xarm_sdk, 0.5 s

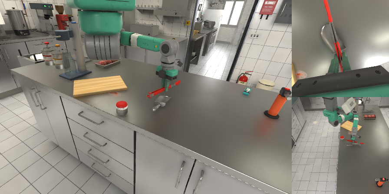R 318 -2 120, 0 -1 -100, 20 -98 1, 11. Base. Camera -166 -552 493, 47 72 -51, 85 -53 4
arm.set_servo_cartesian([318.0, -2.3, 120.0, 179.4, -0.2, 11.3])
arm.set_gripper_position(86)
base.move(0.0, 0.0, 0.0)

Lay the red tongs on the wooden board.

arm.set_servo_cartesian([288.9, 124.2, 120.7, 179.7, 0.0, 5.3])
arm.set_gripper_position(42)
